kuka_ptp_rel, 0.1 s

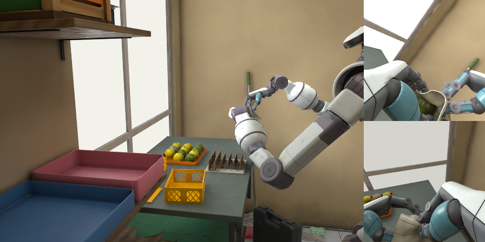R joints 76 37 -33 108 56 -74 55, 793 -94 228, 0 57 -82, 100 1 0, 0, tips 20 46 154, 33 60 154, 9 62 155. L joints 62 22 -27 102 59 -48 58, 801 -52 199, 0 -94 -34, -100 0 -1, 45, tips 20 -25 153, 34 -89 154, 9 -90 155. Torso joints 416. Base. Camera -346 1654 574, 69 -70 -19, -71 -70 -2

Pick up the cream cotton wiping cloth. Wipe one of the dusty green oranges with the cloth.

R: PTP_REL {A1 0.35, A2 -0.35, A3 -0.17, A4 -0.11, A5 -0.20, A6 -0.23, A7 0.22}
L: PTP_REL {A1 -0.02, A2 0.02, A3 0.01, A4 0.06, A5 -0.01, A6 0.00, A7 0.02}
L: GRIP(29.8)
